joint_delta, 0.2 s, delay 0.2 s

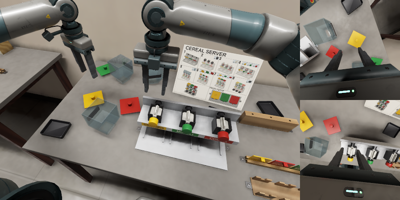R joints 94 4 -81 98 -85 98 94, 510 98 260, 1 1 -100, 1 -100 -1, 52. L joints 97 62 -91 101 -86 94 18, 584 424 225, 0 0 -100, 36 93 1, 66. Torso joints 653. Base. Camera 132 22 636, 64 16 -75, 24 -97 0

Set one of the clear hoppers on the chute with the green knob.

R486680516678524509500500 L490527500654505485236561 B500500500
